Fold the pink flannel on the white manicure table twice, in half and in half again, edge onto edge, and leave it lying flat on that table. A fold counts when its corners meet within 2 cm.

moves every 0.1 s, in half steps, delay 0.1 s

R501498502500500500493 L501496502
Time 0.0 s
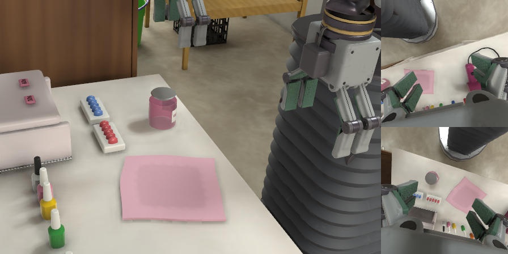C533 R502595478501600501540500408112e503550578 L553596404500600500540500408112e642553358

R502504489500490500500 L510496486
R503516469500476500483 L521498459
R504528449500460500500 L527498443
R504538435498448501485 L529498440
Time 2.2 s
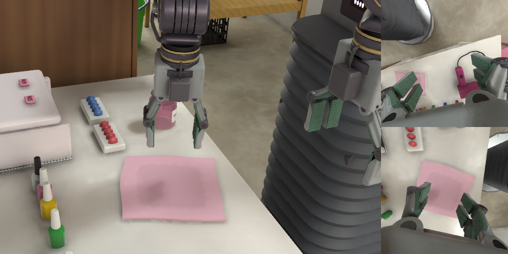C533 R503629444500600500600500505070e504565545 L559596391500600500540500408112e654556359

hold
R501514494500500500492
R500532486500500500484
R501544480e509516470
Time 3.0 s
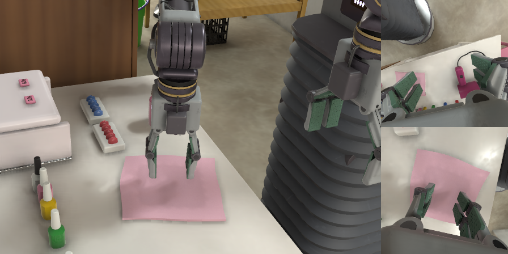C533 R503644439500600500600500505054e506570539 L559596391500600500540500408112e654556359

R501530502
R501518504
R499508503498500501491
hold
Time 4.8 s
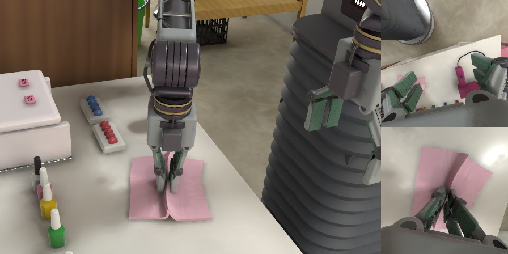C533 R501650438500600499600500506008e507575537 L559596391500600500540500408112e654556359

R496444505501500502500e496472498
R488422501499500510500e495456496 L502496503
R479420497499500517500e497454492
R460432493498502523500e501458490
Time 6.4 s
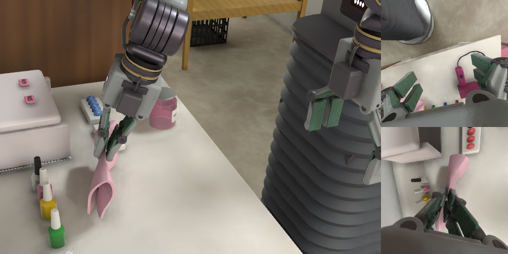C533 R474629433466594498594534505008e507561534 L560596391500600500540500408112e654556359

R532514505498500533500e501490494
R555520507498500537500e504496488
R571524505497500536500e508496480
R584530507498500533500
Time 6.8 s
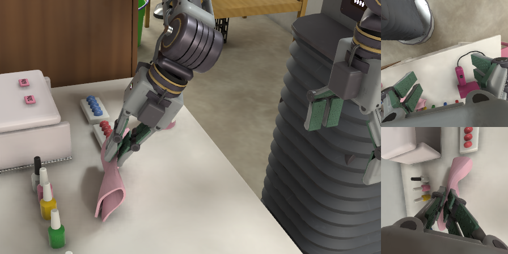C533 R481633433449586497586551504008e507559533 L559595391500600500540500408112e654555359

R588530509499500532500
R589524508498500530500
R589526508499500527500
R581528506498500523500e532520443
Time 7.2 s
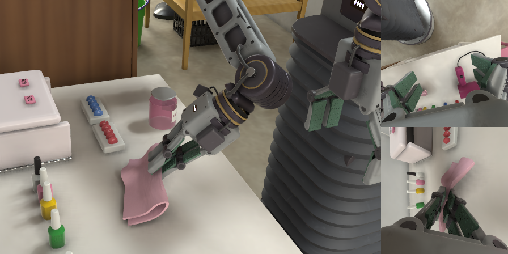C533 R500639435429570496570571504008e510561526 L559596391500600500540500408112e654556359

R572530507498500518500
R559528506499502513500
R549528506501502509500
R537516504
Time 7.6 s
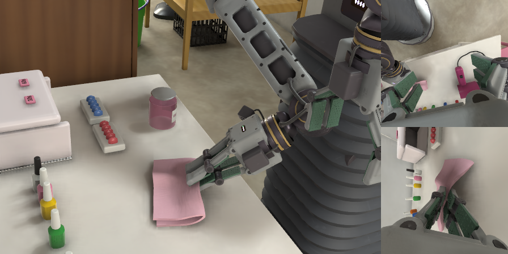C533 R516646435419559495559581503008e516566515 L560596391500600500540500408112e654556359

R527506504501500502520
R517494503
R509488503
hold
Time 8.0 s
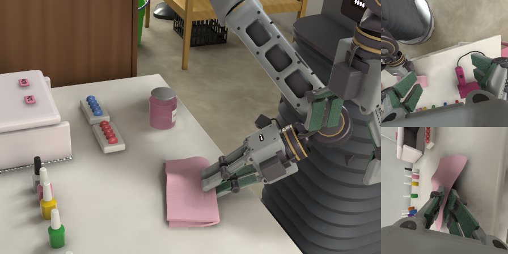C533 R523648436418557496557582503025e519568512 L560596391500600500540500408112e654556359

R502496503
hold
hold
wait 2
R518480502499500491500
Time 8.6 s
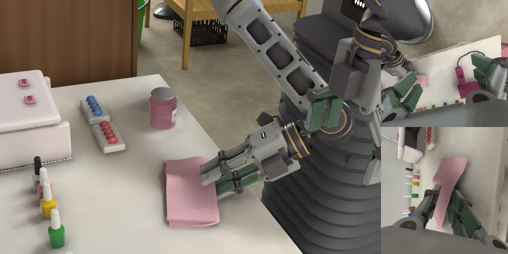C533 R523647436418557496557582503028e519568512 L560596391500600500540500408112e654556359

R531464503499500484517
R524462503492506477500e486490519
R509470503484516470500e477500534
R499470503480524463500e472506545
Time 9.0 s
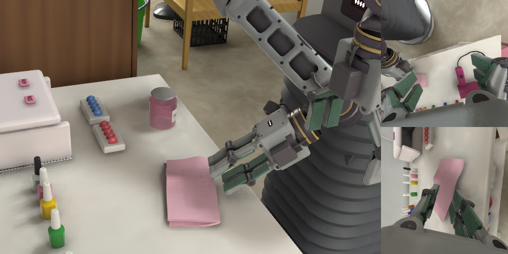C533 R527642436425566496566575500042e517566515 L560596391500600500540500408112e654555359

R494470502478530460500
R488468501478534460500
R485470503478538460500
R481474501480542463500
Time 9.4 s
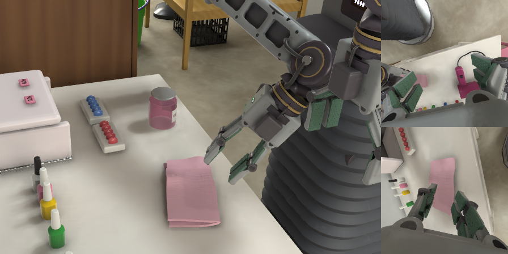C533 R526636436447585498582551473045e511569525 L559596391500600500540500408112e654556359

R477478501482544466500
R473480499484546470500
R467482501486548471500
R464486500489550473500e497514514
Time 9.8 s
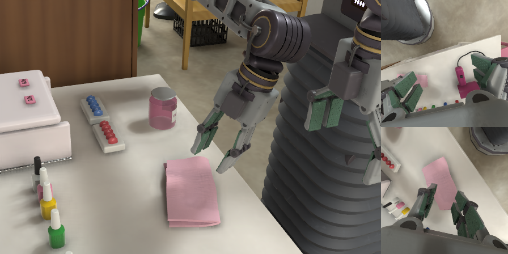C533 R520631435473596499574520436045e508576534 L559596391500600500540500408112e654556359

R460488501491552475500
R458490499492554477500
R457492500496552479500
R460492501499546484500
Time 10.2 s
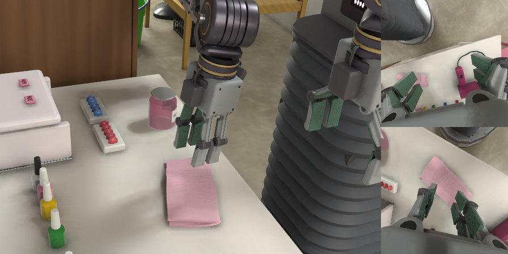C533 R511629435492600500545503411045e508579535 L559596391500600500540500408112e654556359

R467494501499538488500
R481496501498522494500
hold
hold
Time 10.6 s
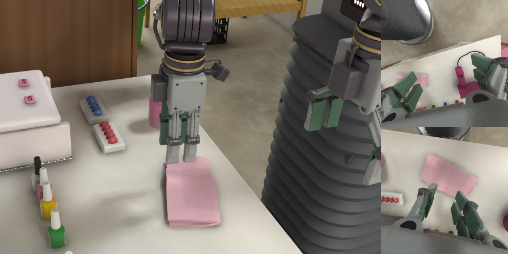C533 R505628435500600500523500403045e509580535 L559596391500600500540500408112e654556359

hold
R512518504500506500521
R525538505500514500540e505520504
R532554508500516500539e505524504
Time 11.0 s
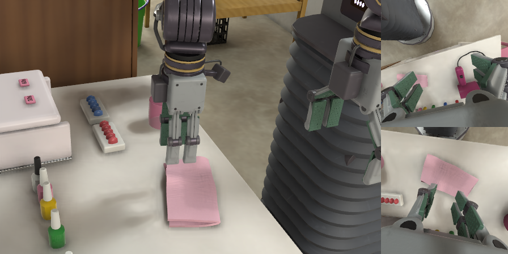C533 R506632435500600500519500402053e509582536 L560596391500600500540500408112e654556359

R529556507498514501500
R523560506498514501500
R518556505500514500500
R511544505500508500500
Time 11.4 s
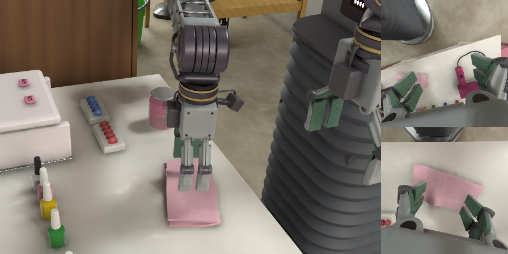C533 R512645436500600500508500400086e511589537 L560596391500600500540500408112e654556359

R504530502
R501518502
R501510502500500500490
R501506504
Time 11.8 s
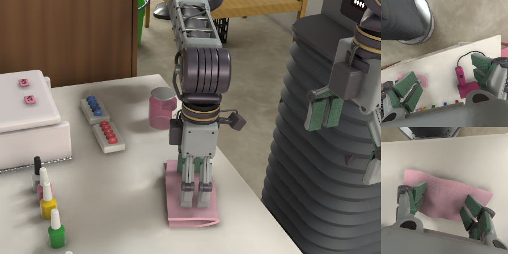C533 R513651436500600500506500400087e511591537 L560595391500600500540500408112e654556359

R501502504500500500490
R500504507500500500490
R500504507500500500490
R500502507500500500490
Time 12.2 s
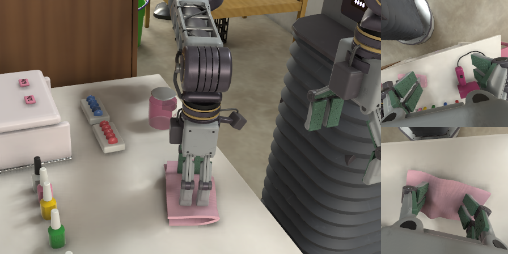C533 R513650436499600500506500400078e511591537 L560596391500600500540500408112e654556359

R500504507500500500490
R500504507500500500490
R501504509501500497490
R500504507501500497490
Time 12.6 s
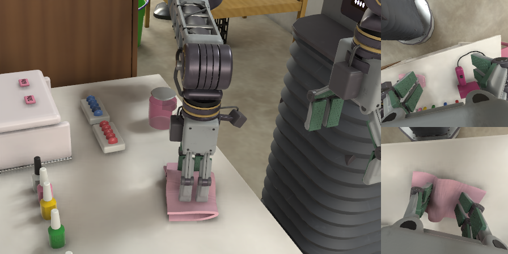C533 R513649437499600500506500400059e511591538 L560596391500600500540500408112e654556359

R502506506500500500490
R502506506500500500490
R500506507500500500490
R500508507500500500490
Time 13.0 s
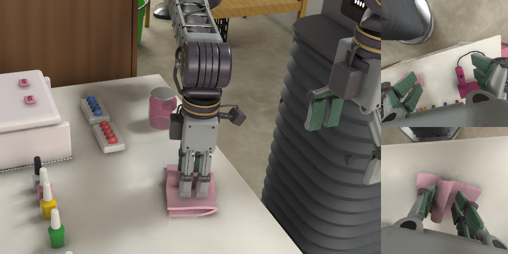C533 R513649437499600500505500400042e511591539 L560596391500600500540500408112e654556359

R502508506500500500490
R502508506502500499490
R501508504502500499490
R502508503500500500490
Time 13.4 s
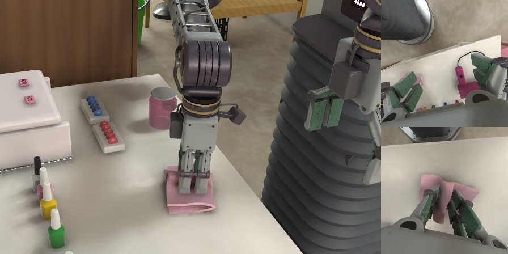C533 R513649438499600500505500400029e511591539 L560595391500600500540500408112e654556359

hold
hold
R494474502504500499500
R486440500510498501494e497462473
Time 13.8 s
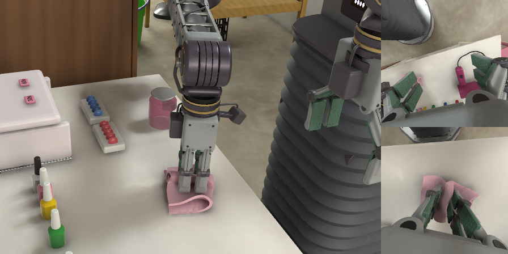C533 R513649438499600500505500400024e511591539 L560595391500600500540500408112e654556359

R468430495521494503500
R453438495533488502500
R456456496532464505500e514422428
R463470496524434508500e508406451
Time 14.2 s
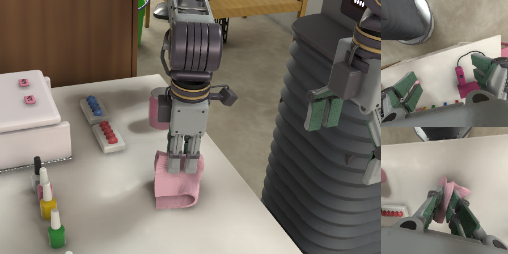C533 R504636437498598518514519403018e512576526 L559596391500600500540500408112e654556359

R463478498518420509500e507414467
R462484501516418509500e505444482
R458488502513418513500e499464498
R458492502513416516500
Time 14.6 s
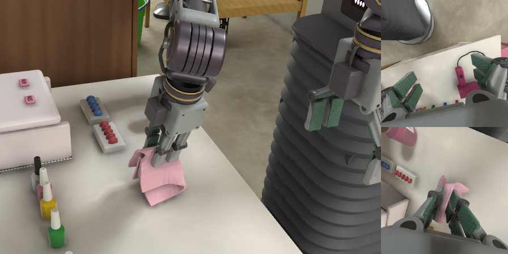C533 R496632436477594525564534431018e512562522 L560596391500600500540500408112e654556359

R456492503511418517500
R453494502507418517500
R457498504504424517500
R463500506503434515500
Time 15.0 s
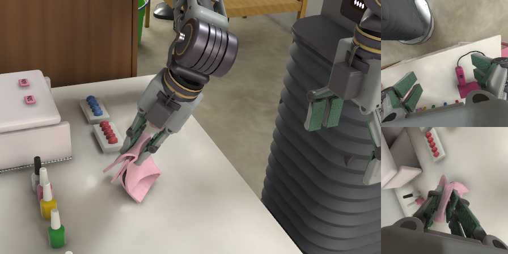C533 R487632436456589512586545476018e509558528 L559596391500600500540500408112e654556359

R478500503501460509500
R492498503499486503500
hold
hold
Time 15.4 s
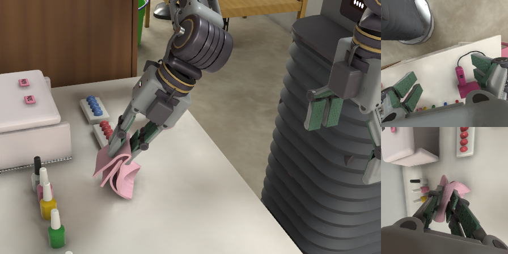C533 R481632436448586497585552505018e506557536 L559596391500600500540500408112e654556359

hold
R512506504498500516500
R527514504498500533500
R548522504498500537500
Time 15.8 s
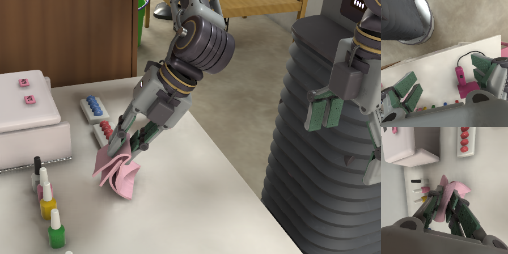C533 R483634437442581496581559505018e507557534 L559596391500600500540500408112e654556359

R565526504497500536500
R579528507498500533500
R586528510498500530500
R588526509498502523500e530522444
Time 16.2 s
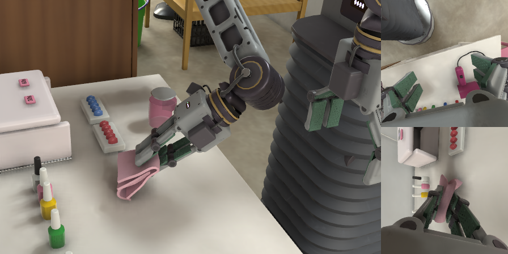C533 R495639437424565495565576504018e510559527 L560596391500600500540500408112e654556359

R585522508
R577518507501500490500
R567520506503500472500
R548516507503500464500
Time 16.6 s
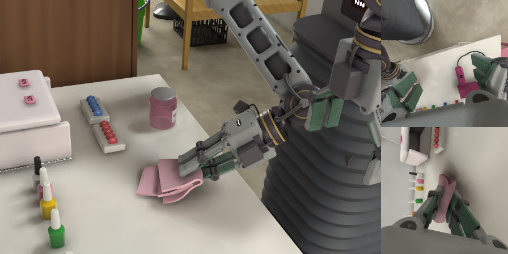C533 R514644438420560495560580503018e514564518 L560596391500600500540500408112e654556359

R538516506502500463500
R524512503502500463500e486510526
R514506503504500466500
R506500501501500480500
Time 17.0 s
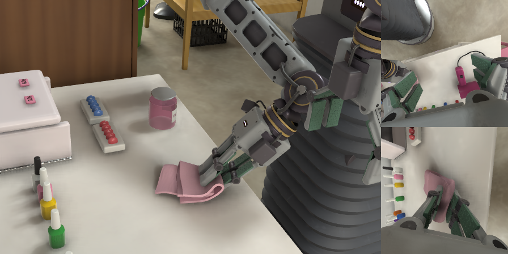C533 R523648439441581497581559504019e511567525 L559596391500600500540500408112e654556359

R504500502499500491500
hold
hold
R497484502500500500496
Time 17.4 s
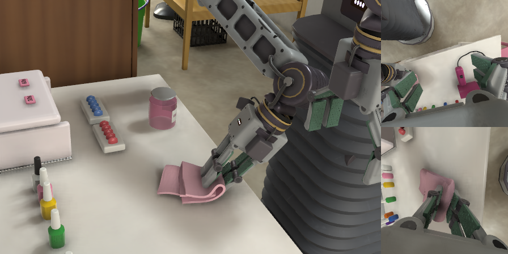C533 R523648439447585497584553505019e510568526 L560596391500600500540500408112e654556359

R491464501
R484448501501500497500
R481438501
R475436502499500496500
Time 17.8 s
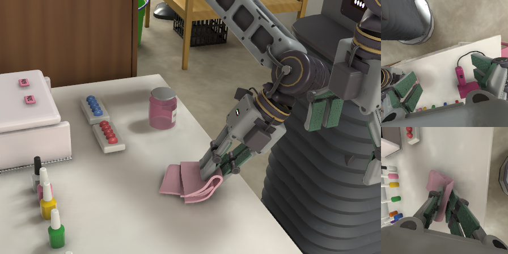C533 R521640438448585497585552505016e509563529 L559596391500600500540500408112e654556359

R472442502499500496500
R471452500e494478513
R474466501e499480503
R486482500
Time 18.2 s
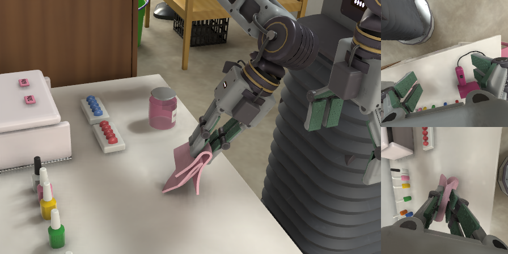C533 R515629438450586497586550505016e507558532 L559595391500600500540500408112e654555359

hold
R499494503
hold
hold
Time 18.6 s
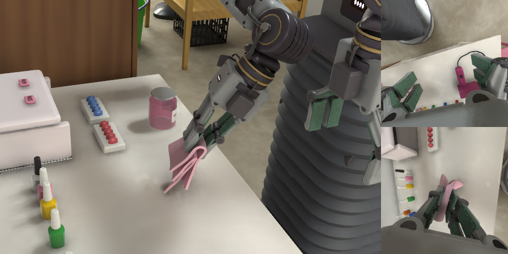C533 R513628438450586497586550505016e507558532 L560596391500600500540500408112e654556359

hold
hold
R497496502502500484500
R491498501502500467500
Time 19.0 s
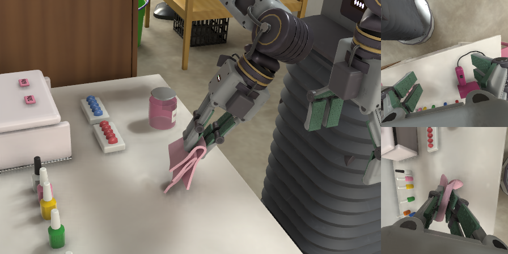C533 R513628438451587497587549505016e507559533 L560596391500600500540500408112e654556359

R486500500502500463500
R482506502501500466500
R475512502501500476500
R468518499
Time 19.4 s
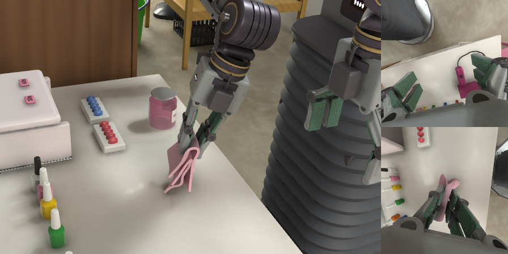C533 R509629438475597499597525505016e505564538 L559596391500600500540500408112e654556359

R461518499498500511500
R458520499497500528500
R460516501497500536500e504486485
R461514499498500537500
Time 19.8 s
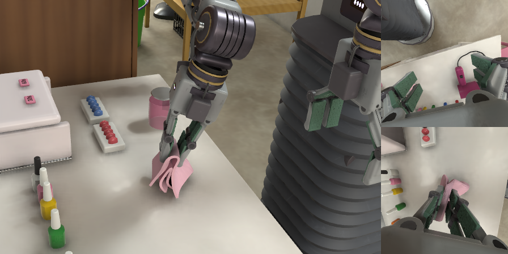C533 R502634437468595498595532505016e506564538 L559596391500600500540500408112e654556359

R463512498497500538500
R467512501496500537500
R471508500498500533500
R478506500499500527500
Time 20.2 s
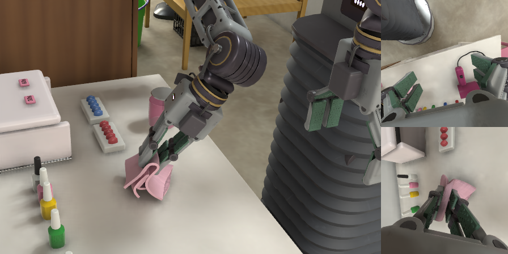C533 R493637437443582497582557505016e507562534 L560596391500600500540500408112e654556359

R489502502498500516500
R498498504499500506500
hold
hold
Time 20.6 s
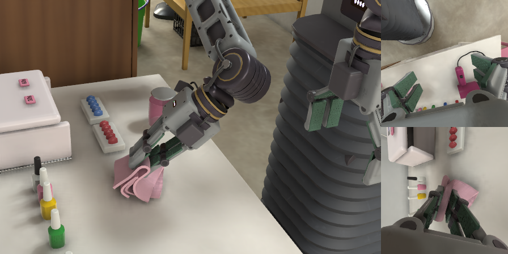C533 R490639437433574496574567504016e507562532 L559596391500600500540500408112e654556359

hold
R504488502499500510500
R507478503499500520500
R510478501497500521500
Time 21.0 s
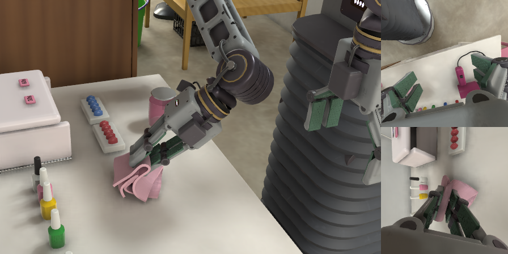C533 R490638437429571496570571504016e508562532 L559596391500600500540500408112e654556359

R511482502498500518500
R512492504499500513500
R512502504e504500488
R515514504501500497500e506506487
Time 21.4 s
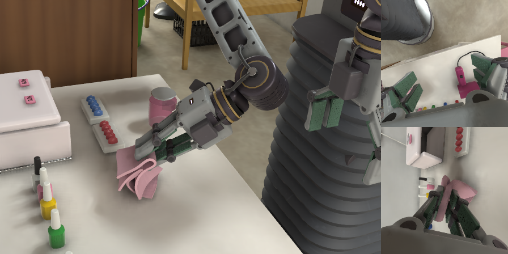C533 R493635437422562495562579503016e509561529 L560596391500600500540500408112e654556359

R519522504501500490500
R522524504501500480500
R524520503502500474500
R519518504501500473500
